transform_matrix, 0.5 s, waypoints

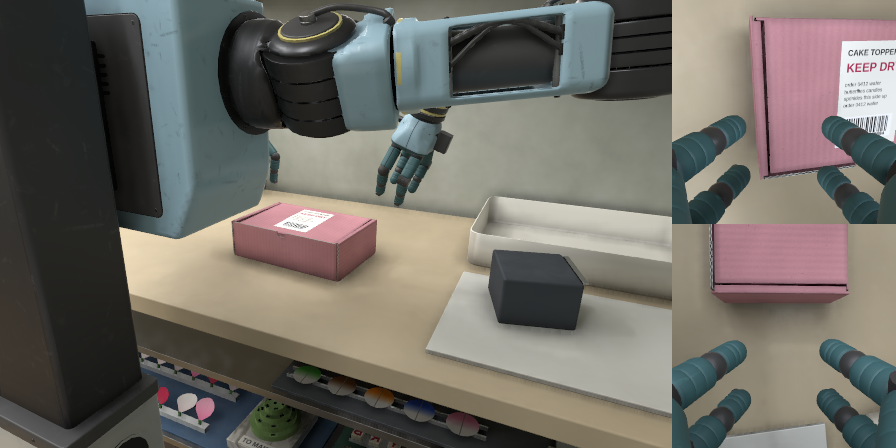R 406 -213 1025, 12 33 -93, 99 -7 10, 45, tips 18 -31 131, 19 30 131, -19 30 131, -19 -31 131. L 424 101 998, 5 -20 -98, -10 -98 19, 46, tips 19 31 131, 19 -31 131, -19 -31 131, -19 31 131. Base. Camera -339 -450 1223, 85 41 -33, 43 -90 1
right matrix: 0.036 0.992 0.122 0.406 0.940 -0.075 0.334 -0.213 0.340 0.103 -0.935 1.025; gripper: 0.045; thumb: 0.018 -0.031 0.131; index: 0.019 0.030 0.131; middle: -0.019 0.030 0.131; ring: -0.019 -0.031 0.131
left matrix: 0.994 -0.096 0.054 0.424 -0.084 -0.977 -0.195 0.101 0.071 0.190 -0.979 0.998; gripper: 0.046; thumb: 0.019 0.031 0.131; index: 0.019 -0.031 0.131; middle: -0.019 -0.031 0.131; ring: -0.019 0.031 0.131
base: 0.000 0.000 0.000

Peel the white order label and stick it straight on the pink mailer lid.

right matrix: 0.036 0.992 0.123 0.405 0.940 -0.075 0.333 -0.213 0.339 0.104 -0.935 1.025; middle: -0.019 0.031 0.131
left matrix: 0.991 -0.109 0.072 0.436 -0.077 -0.935 -0.347 0.196 0.105 0.339 -0.935 1.025; middle: -0.019 -0.030 0.131
